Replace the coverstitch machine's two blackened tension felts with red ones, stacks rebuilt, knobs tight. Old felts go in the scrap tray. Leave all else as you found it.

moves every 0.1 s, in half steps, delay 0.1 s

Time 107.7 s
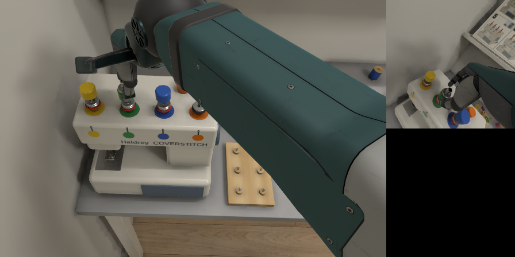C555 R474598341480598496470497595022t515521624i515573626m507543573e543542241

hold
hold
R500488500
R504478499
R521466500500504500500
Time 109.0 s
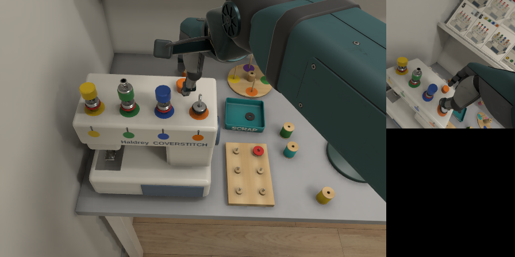C555 R503593339479598500488497599022t515521624i515573626m506543574e553538228

R518574503
R507566502
R504544501
R503524501
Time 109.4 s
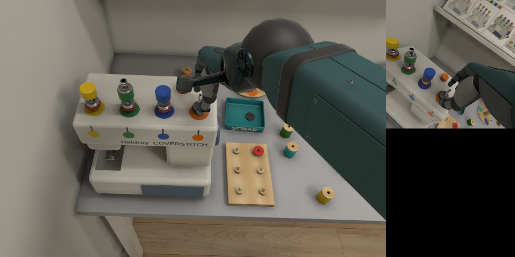C555 R507606340480598501491498600022t515521624i515573626m506543574e553539229

R501512502
hold
hold
Rt500505500i500493500
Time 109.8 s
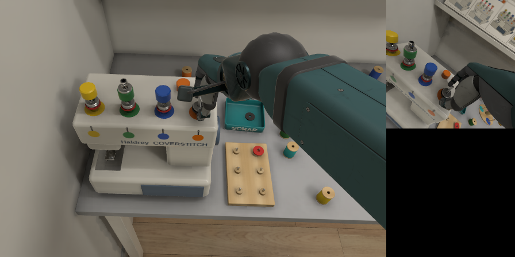C555 R507608340480598501491497600022t515521624i515573626m506543574e553539230

hold
Rt500505500i500493499
Rt500504500i500493499
Rt500504500i500494500
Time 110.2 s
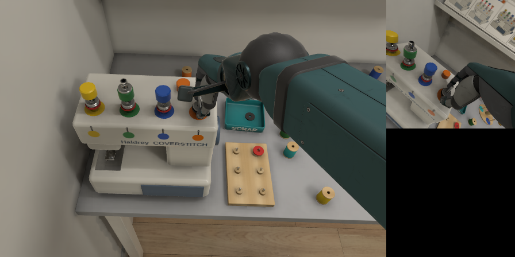C555 R507608340480598501491497600013t515526624i516565625m506543574e553539230

Rt500504500
Rt500503499i500498499m500500499
Rt500503499i500498498m500500497
hold
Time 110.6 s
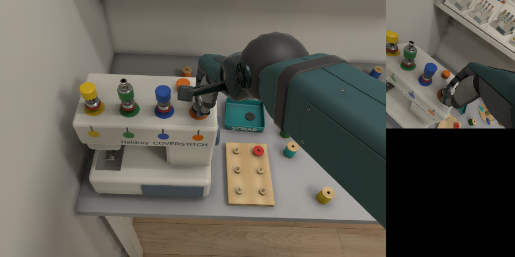C555 R507608340480598501491497600012t515527624i515564625m506544573e553539230

R500502500t500505499i501495499m500500497
Rm500500497
hold
hold
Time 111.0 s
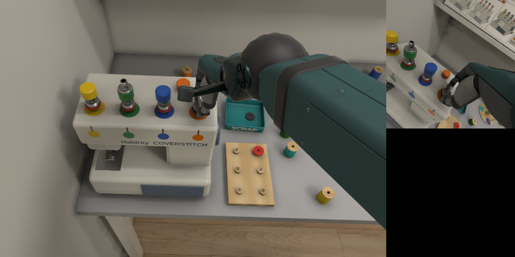C555 R507608340480598501491497600011t515527624i516564625m506544569e553539230

R500492500
R500484500
R500478500
R499476498
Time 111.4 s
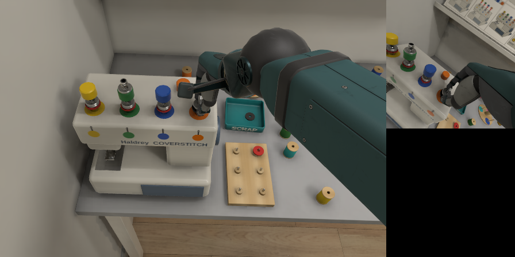C555 R507606340480598501491497600011t515527624i516563625m506544569e553539229

R500478500
R500484500
R500492500
hold
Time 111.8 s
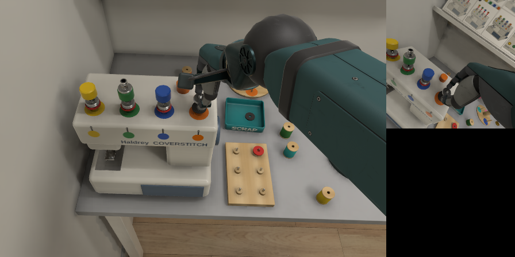C555 R507602340480598501491498600011t515528624i516563625m506544569e554538229

R500498500
R500498500
hold
hold
R500482500
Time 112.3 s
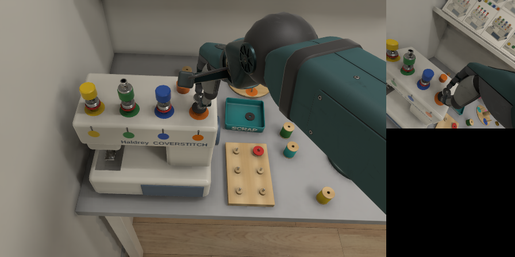C555 R507602340480598501491497600011t515528624i516563625m506544569e554538229

R496462501
R479454500500496500500
R458460501500492500500
R438476503500488500500
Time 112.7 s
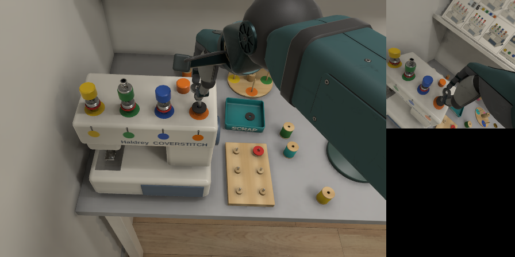C555 R503594340480598500488497599011t515528624i516563625m506544569e553539229

R427494502500486500500
R439512501500488500500
R460520500
R480520498
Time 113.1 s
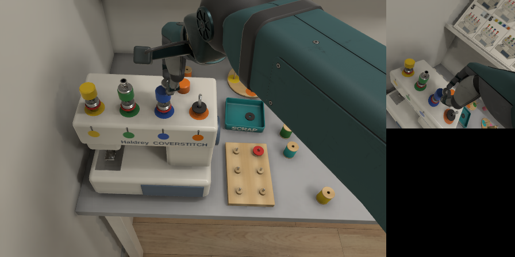C555 R492595340480598498480498598011t515528624i516563625m506544569e550540234

R491516499
R497510499500500500500
Rt501504499i500497499m500500499
R500502500t500501500i500499500m500500499
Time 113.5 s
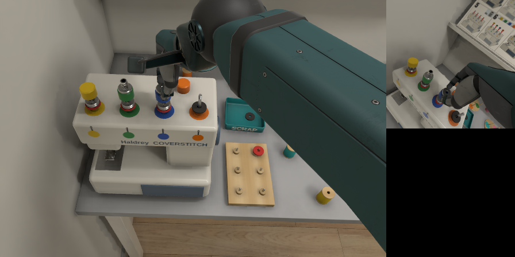C555 R491597340480598498480498598011t515528624i516563625m506544569e549540234

Rt500499500i500501500m500500501
Rt500496500i500503500m500500501
Rt500495500i500505500
Rt500494500i500508500m500500502
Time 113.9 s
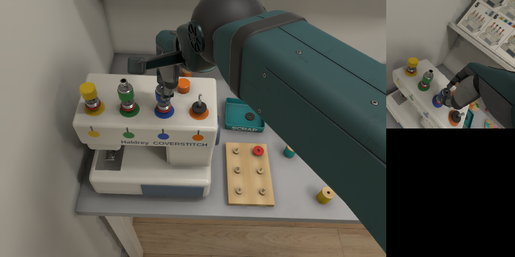C555 R491598340480598498480498598016t515524624i516566625m506544569e549540234

Rt500497500
Ri499503500m500500502
Rm500500502
Rm500500502
Rm500500502
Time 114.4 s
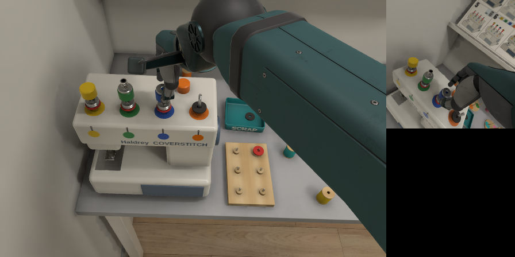C555 R491598340480598498480498598022t515521624i515572626m506543573e549540234

Rm500500502
hold
R500498500i500501500
R504490499
R515482500500502500500
R542484499500508500500
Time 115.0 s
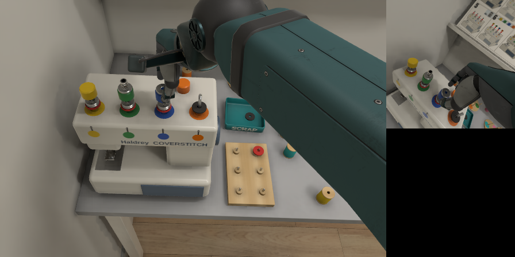C555 R492596340480598498480498598022t515521624i515573626m506543574e550540234

R565492498500512500500i500499500
R573512498500514500500
R566534498500512500500
R542554499500508500500
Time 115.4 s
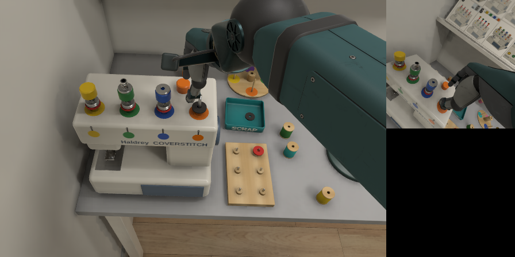C555 R505598340480598500489497599022t515521624i515573626m506543574e553538229

R517562501
R505554503
R503536501
R502518499
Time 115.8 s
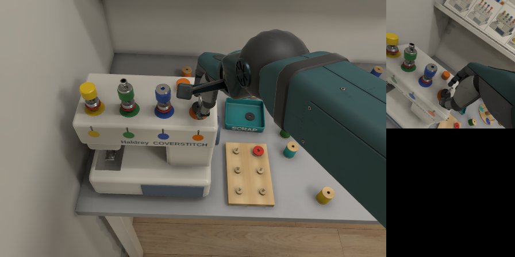C555 R507608340480598501491497600022t515521624i515573626m506543574e553539230

R502510499
hold
hold
Rt500505500i500494500
hold
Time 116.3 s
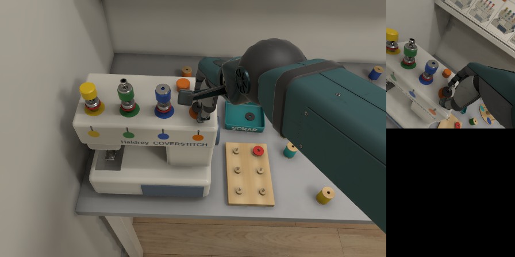C555 R507610340480598501491497600022t515521624i515573626m506543574e553539230

Ri500494500
Rt500504500i500494500
Rt500504500i500494500
Rt500501500i500497499
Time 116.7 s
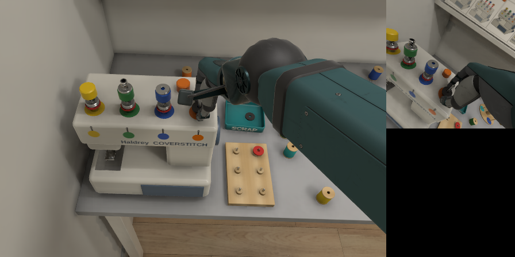C555 R507610340480598501491497600014t515526624i515566626m506543574e553539230

Rt500504499i501494498m500500499
Rt500508498i501491497m500500497
Rt501511497i502490497
R500500500i501490497m500500497
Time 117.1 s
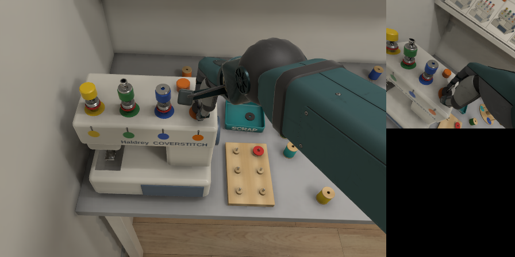C555 R507610340480598501491497600013t515526624i515565625m506544572e553539230

Rt501511497i502489497m500500497
Ri501489497m500500497
Rm500500497
R500498500
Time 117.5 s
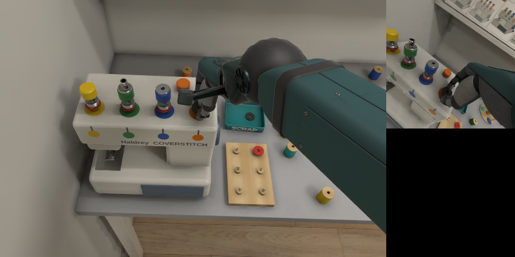C555 R507610340480598501491497600012t515527624i516564625m506544569e553539230

R500486500m500500497
R500470500
R500450500
R503438501m500500497
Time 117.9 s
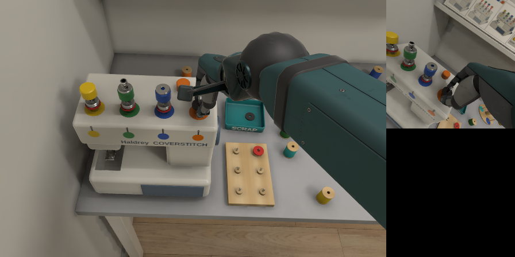C555 R507606340480598501491497600012t515527624i515564625m506544566e553539229

R511436513500502500500
R520446529500506500500
R535470550500510500500m500501499
R547498563500514500500
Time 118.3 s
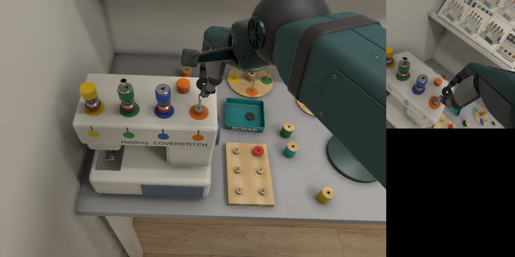C555 R510593344480598502494497600012t515527624i515564625m507544563e553539231

R554532571499518504500
R556558568500522506500
R554576563501524510500
R550586557504524511500
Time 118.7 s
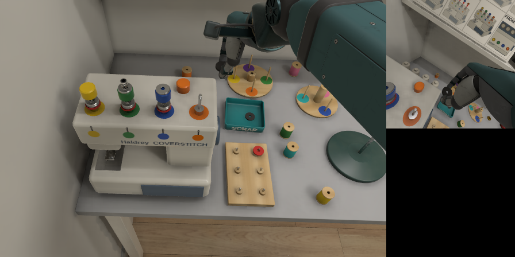C555 R520601358477597504507498600013t515527624i515564625m507545563e552541242

R546592552504524511500
R545594549504524513500
R543596543504524513500
R541598542504522513500
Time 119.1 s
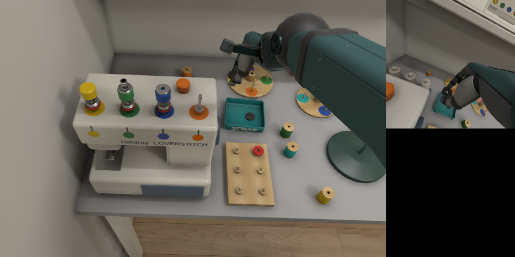C555 R529620368470595510525498597013t515527624i515564625m507545563e553545252

R538600540504520511500
R536600539506518511500
R534602535504514507500
R531602530504510505500
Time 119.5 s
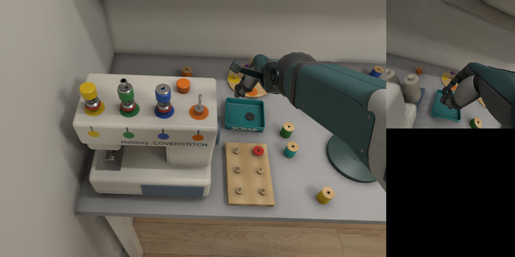C555 R536640377464592517538498592013t515527624i515564625m507545563e554552265

R522588522503506503500
R517572513503504501500
R511548507500502500500
R506530504
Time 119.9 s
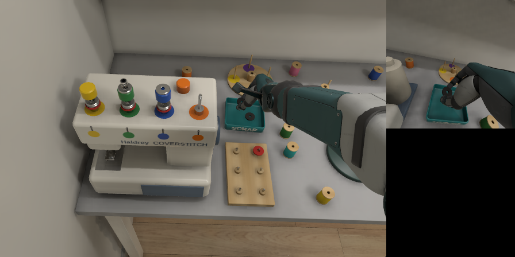C555 R540657381463591520542497591013t515527624i515564625m507545563e554559274

R503516501
R502508499
R500502500
hold
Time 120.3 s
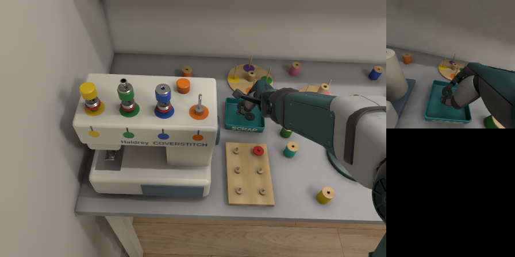C555 R540660382463591519542498591013t515527624i515564625m507545563e554560275

hold
R500500500
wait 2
R500510500
R501520502
R501528504
R501532502
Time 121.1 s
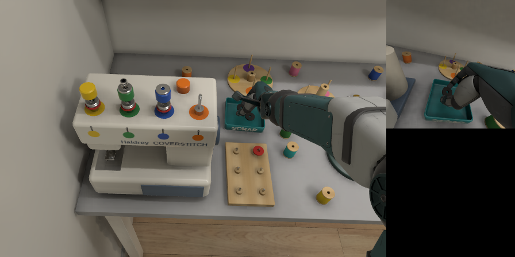C555 R540663382463591519542498591013t515527624i515564625m507545563e554562277

R500526500
R500518500
R500510500t500510498
Rt499508498i501492498
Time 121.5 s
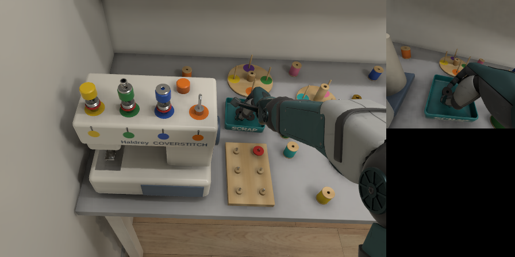C555 R540668382463591519542498591013t515527624i515564625m507545563e554564279

R500502500t500503499i501497499
Rt500499500i500501500
Rt501497500i500503500
Rt501495500i500505500
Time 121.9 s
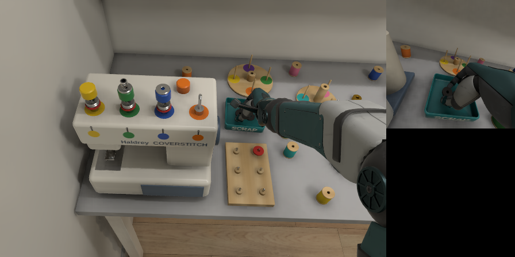C555 R540669382463591519542498591015t515526624i515566625m507545563e554564279

Rt500494500i500507500m500499505
Rt500497500i500505500m500499506
Rm500500506
Rm500500506
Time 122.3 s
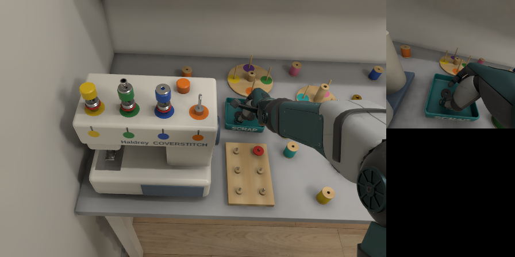C555 R540669382463591519542498591022t515521624i515572625m507544567e554564279

Rm500500506
hold
hold
R500474500
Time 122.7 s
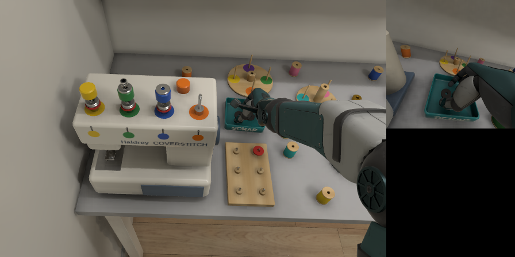C555 R540669382463591519542498591022t515521624i515573625m507544574e554564279

R499448498
R504428486
R509424470499498498500
R517428448497494490500
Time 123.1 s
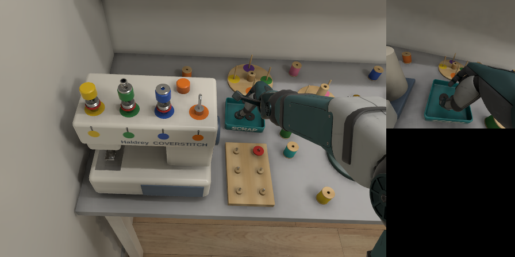C555 R541658380464591520542497591022t515521624i515573625m507544574e555557271

R522440430493488485500
R526462418491482480500
R526486412491480478500
R527516414491480480500
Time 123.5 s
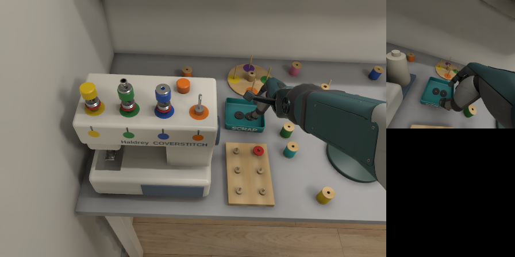C555 R546647365473595513533496594022t515521624i515573625m507544574e556547257

R525536421493484483500
R519548441
R511546463499498496500
R507538481
